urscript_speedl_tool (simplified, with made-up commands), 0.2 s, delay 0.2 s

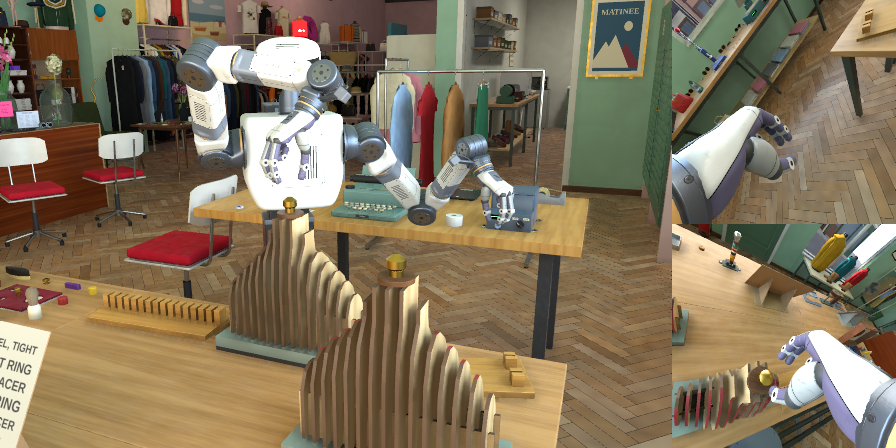R -104 225 1258, 0 100 0, -86 0 -51, 44, tips 15 17 124, 24 76 125, 6 76 125, -10 40 66, -21 39 60. L 451 431 1658, 0 100 0, -65 0 76, 23, tips 15 -28 124, 23 -66 126, 6 -66 125, -10 -40 66, -22 -39 60. Base. Camera 637, 0 26 97, 100 1 0

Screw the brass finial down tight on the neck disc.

right: speedl(in_tool([-0.111, 0.070, -0.058, 0.00, 0.00, -0.50]), a=5)
right: rq_move(138)
right: set_thumb([0.000, 0.000, 0.000])
right: set_index([0.000, 0.000, 0.000])
right: set_middle([0.000, 0.000, 0.000])
right: set_ring([0.000, 0.000, 0.000])
right: set_little([0.000, 0.000, 0.000])
left: speedl(in_tool([0.000, 0.000, 0.000, 0.00, 0.00, 0.00]), a=5)
left: rq_move(194)
left: set_thumb([0.000, 0.000, 0.000])
left: set_index([0.000, 0.000, 0.000])
left: set_middle([0.000, 0.000, 0.000])
left: set_ring([0.000, 0.000, 0.000])
left: set_little([0.000, 0.000, 0.000])
set_base([0.000, 0.000, 0.00])
